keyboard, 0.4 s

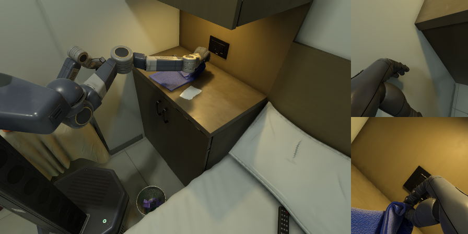R 147 536 986, 29 77 56, 35 -63 69, 0, tips 12 39 124, 22 53 126, 7 55 127, -12 47 122, -28 49 110. L -428 618 923, 0 100 0, -14 0 -99, 96, tips 15 12 123, 21 -106 124, 4 -106 125, -13 -107 122, -28 -104 102. Camera 1417, 0 72 70, 100 0 0

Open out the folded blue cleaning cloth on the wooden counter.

R> d21 f43 w17 thumb -2 -11 8 index 1 8 4 middle -1 6 2 ring -1 6 0 little -1 5 0
